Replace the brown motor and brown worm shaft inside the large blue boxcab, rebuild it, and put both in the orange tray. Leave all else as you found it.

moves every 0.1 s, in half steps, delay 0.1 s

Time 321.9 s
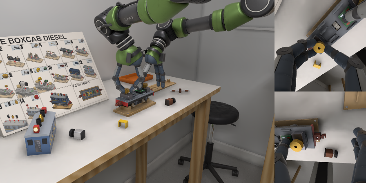C519 R511573481491599489562514577126t500426646i512574647m488574647e595493455 L489568451495600501599505488014t500516644i512484646m488486646e526485387

L500500498498644500500
Rt500513505 L500500498498644500500t500493498i500508497m500506498
L500500498496642500500
L500500498496644502500t500492497i500509497m500507497
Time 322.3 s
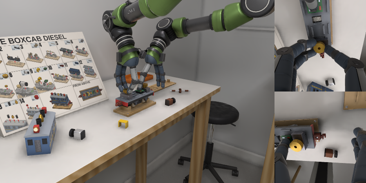C519 R511573481491599489562514577126t500425645i512574647m488574647e595493455 L489568451497600505563505422014t500516644i512484646m488486646e525479396

L500500498498644502500
L500500498498644502500t500492497i500508497m500507498
L500500498498644502500m500506498
L500500500500644504500
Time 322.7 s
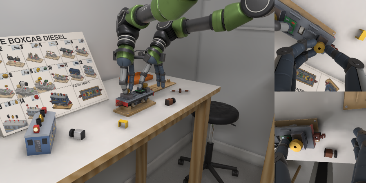C519 R512573481491599489562514577126t500425645i512574647m488574647e595493455 L488568451503600504470505405014t500516645i512484646m488486646e531483394

L498500500500644504500
L498500500500644504500
L498500502500644504500
L498498502500644502500
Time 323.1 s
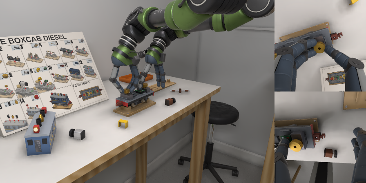C519 R512573481491599489562514577126t500424645i512574647m488574647e595493455 L488568451505600501407505463014t500517645i512484646m488486646e539491384

L498500502502644502500
Rt500515505 L500500502502634502500t500491496i500509497m500507497
L502500500504616504500
L502500500504584504500t500490497m500507498
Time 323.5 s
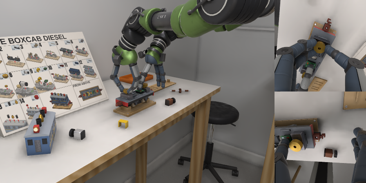C519 R512573481491599489562514577126t500425645i512574647m488574647e595493455 L488568452505600496411507545014t500517644i512485646m488487646e543495373

L500500498504548504500t500488496i500510497m500508498
Lt500486495i500511496m500509497
Lt500487495
Lt500489496i500510497m500508497
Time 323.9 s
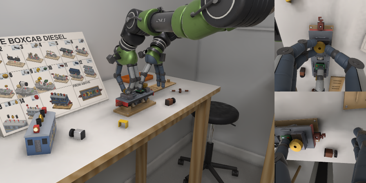C519 R512573481491599489562514577126t500425646i512574647m488574647e595493455 L488568452503600497427505569014t500517644i512485646m488487646e544497369

Lt500490497i500509497m500507498
L500500498500500500500t500495499i500504499m500503499
L500500498500502500500t500499500i500500499m500501500
L498500498500486500500t500501500i500498500m500498500
L494498500500452500500t500502500i500497500m500497500
Rt500514504 L494498498500414500500t500503499i500496500m500496500
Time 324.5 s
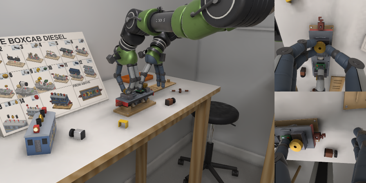C519 R512573481491599489562514577126t500425646i512574647m488574647e595493455 L489568452504600497427505568016t500518645i512484646m488486646e544497369

L494496498500384502500t500503499i500496500m500496500
L496498498500368502500
L498496498498360504500t500501500m500498499
L500498498498358502500
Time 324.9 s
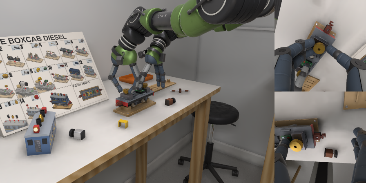C519 R512573481491599489562514577126t500425645i512574647m488574647e595493455 L488568451506600499401506512024t500521644i512480646m488481647e543495375

L502498498498358502500
Rt500514505 L504498498498358502500m500501500
L504498498498358502500i500499500m500498500
L504498498498358500500t500501501m500498501
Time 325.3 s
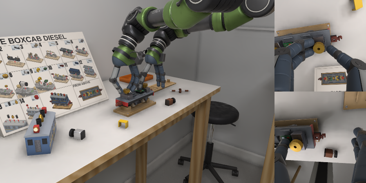C519 R512573481491599489562514577126t500425645i512574647m488574647e595493455 L488568451503600503427505431025t500522645i512479646m488481646e537489387

L504498498500358500500m500497501
L504498498500358500500t500501501i500499501
Rt500514506 L504498498500358500500t500501500
L502498500500358498500
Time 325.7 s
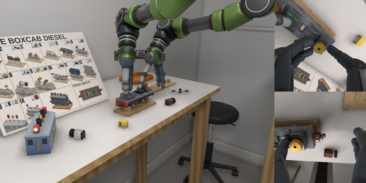C519 R512573481491599489562514577126t500425645i512574647m488574647e595493455 L489568451499600505507505400027t500523645i512478646m488478646e529481396

L502498500500358498500
L502498500500358498500
Rt500515505 L504498502500358500500
L504500502500358500500
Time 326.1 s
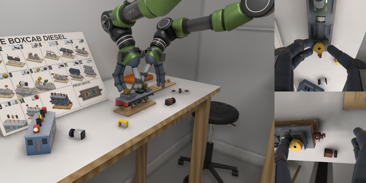C519 R512573482491599489562514577126t500424646i512574647m488574647e595493455 L489567451496600502581505441028t500523645i512478647m488478647e524480394

L502500502502358500500
L500498502502358500500
L500498502502358500500
Rt500514504 L500498504502358500500
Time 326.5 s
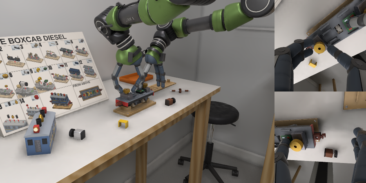C519 R512573481491599489562514577126t500425646i512574647m488574647e595493455 L489567452495600498597506525028t500523645i512478647m488478647e528487384

L500500504502358500500
L498500504502358500500
L498500502502358502500
Rt500513504 L498500500502368502500
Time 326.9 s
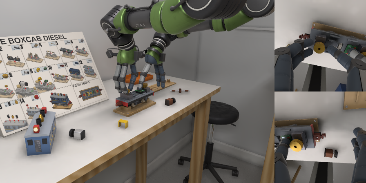C519 R512573481491599489562514577126t500425646i512574647m488574647e595493455 L489567452498600495542506590028t500523645i512478647m488478647e536494374

L500500498502386502500
L500500498502418502500
Rt500513505 L500500500502454502500
hold
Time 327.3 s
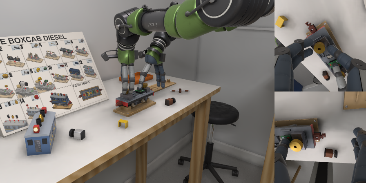C519 R512573481491599489562514577126t500425645i512574647m488574647e595493455 L488567452502600495472505596028t500523645i512478647m488478647e542496369

hold
hold
Rt500514505
Lt500496500i500506499m500505500
hold
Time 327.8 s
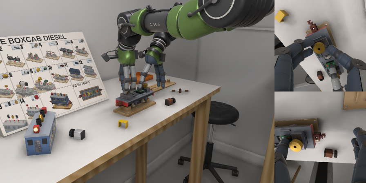C519 R512573481491599489562514577126t500425645i512574647m488574647e595493455 L488567452501600496464504593028t500523645i512478647m488478647e543497368

Lt500496500i500506500m500505500
Li500501500m500501500
Lt500492497i500505498m500506498
Lt500484493i500512495m500514495
Lt500482492i500514494m500515494
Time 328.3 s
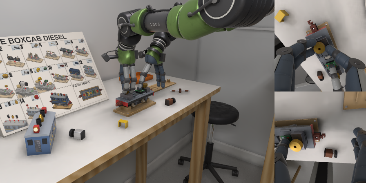C519 R512573481491599489562514577126t500425645i512574647m488574647e595493455 L488567452501600496464504593020t500519645i512483647m488482647e543497368

Lt500484493
L502498500500516500500t500484493i500513495m500514494
Rt500515505 L502498502498546500500t500483493i500514495m500515494
L504496502498584500500
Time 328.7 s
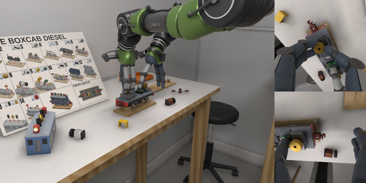C519 R512573481491599489562514577126t500425645i512574647m488574647e595493455 L488568452501600496467504594014t500516644i512486645m488485646e543497368

L504496502500614500500t500482492
L504498500500632498500t500487495i500511496m500510496
L504498500502640498500t500488495
Rt500514505 L506498498502642498500t500486494i500512495m500511496
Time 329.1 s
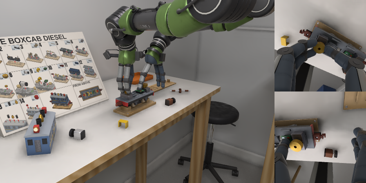C519 R512573481491599489562514577126t500425645i512574647m488574647e595493455 L489568452498600494537506593013t500516644i512485646m488485646e538495372

L506498496502642498500t500484494i500513495m500513496
L504498496500642498500t500482492i500515494m500514494
L504498496498642500500t500483492
L502498496498642498500t500484493m500513495
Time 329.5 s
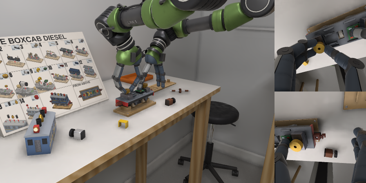C519 R512573481491599489562514577126t500425645i512574647m488574647e595493455 L489568452495600499595505530013t500516644i512485646m488485646e529489381

L502498496498642498500t500487495i500512496m500511496
L500498496498642498500t500486494i500513495
L500498496500642498500t500487495i500511496
L500498496500642498500i500512495
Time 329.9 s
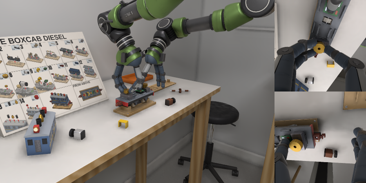C519 R512573481491599489562514577126t500425645i512574647m488574647e595493455 L489568451496600502584505446013t500516644i512485646m488485646e524481393

L500498496498642500500t500486494i500513495m500512495
L498498496498642500500
L498498498498642500500t500489496i500511496m500510496
L498498498498642500500t500491497i500509497m500508497
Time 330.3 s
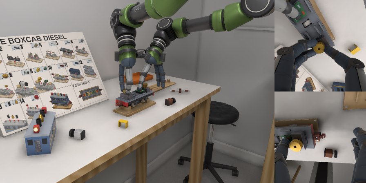C519 R512573481491599489562514577126t500425645i512574647m488574647e595493455 L489568451500600505512505401013t500516644i512485646m488485646e527480396

L498498498500642502500t500489496i500510496m500509496
L498498500500642502500t500490497i500509497m500508497
L498498500500642502500t500489496i500510496m500509496
L498498502500642502500t500487495i500511496m500511496
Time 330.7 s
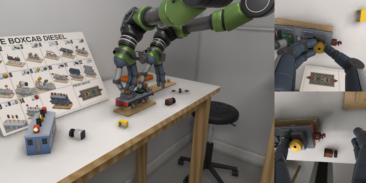C519 R512573481491599489562514577126t500425645i512574647m488574647e595493455 L488568451503600504440505420014t500516644i512485646m488485646e536487389

Rt500515506 L498498502500642500500
L498498504500642500500
L498498504502642500500t500488495
Rt500515505 L500498504502634502500
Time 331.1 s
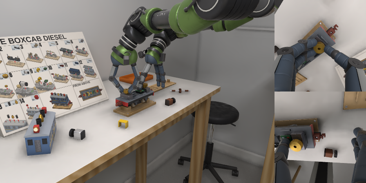C519 R512573481491599489562514577126t500425646i512574647m488574647e595493455 L488568451505600499400505495014t500516644i512485646m488485646e542494378

L502500502504616502500
L504500500504584502500
L502498500504546500500
Rt500514504
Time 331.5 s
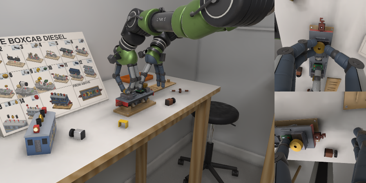C519 R512573481491599489562514577126t500425646i512574647m488574647e595493455 L488568452502600496425505566014t500516644i512485646m488485646e544496370

Lt500489496i500510496m500510497
hold
hold
L502500500502502498500t500494498i500505498m500505498
L502500500502498498500t500499500i500500501m500500499
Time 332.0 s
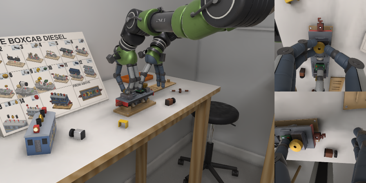C519 R512573481491599489562514577126t500425645i512574647m488574647e595493455 L488568452502600496428504569014t500516644i512485646m488485646e544497369

L500498500500470498500t500501500i500498500m500498500
L498498500500434498500t500503500i500497500m500497500
L498498498500396500500t500503500i500496500m500497500
Rt500513505 L498500498500374500500t500503500m500497500
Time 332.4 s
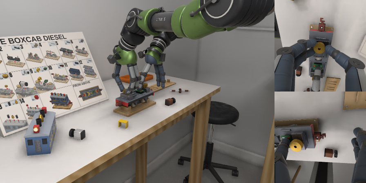C519 R512573481491599489562514577126t500426646i512574647m488574647e595493455 L488568452504600497418505557018t500518645i512484646m488482646e544496370

L500498498500362502500i500496500m500497500
L502498498500358502500t500502500m500497500
L502498498500358502500t500502500i500497500
L502498496498358502500
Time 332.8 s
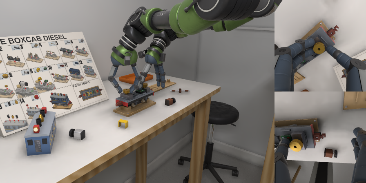C519 R512573481491599489562514577126t500425646i512574647m488574647e595493455 L488568451505600501402505479025t500521645i512480646m488479646e541493379

L504500496498358500500
L504498496498358500500
L504498498500358500500
L504498500500358500500t500501500
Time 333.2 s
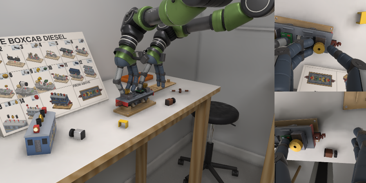C519 R512573481491599489562514577126t500425646i512574647m488574647e595493455 L488568451502600504453504412028t500523645i512478646m488478646e534486391

L502500500500358498500
Rt500514504 L502498500500358498500
L502498500500358498500
L504498500500358500500
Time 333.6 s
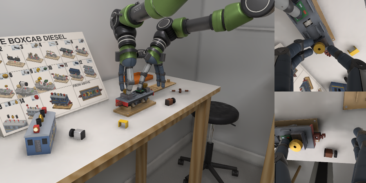C519 R512573482491599489562514577126t500425646i512574647m488574647e595493455 L489568451498600504538505408029t500524645i512478646m488478646e526479397

L504498500500358500500
L504498500500358500500
L504498502502358498500
Rt500513505 L502500502502358498500
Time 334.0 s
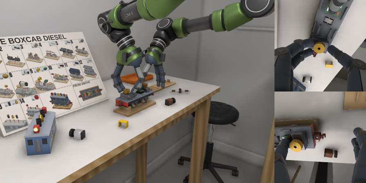C519 R512573481491599489562514577126t500425645i512574647m488574647e595493455 L489568451495600501595505470029t500524645i512478646m488478646e525482391

L500500502502358500500
L500500502502358500500
L500498504502358500500
L498498504502358500500
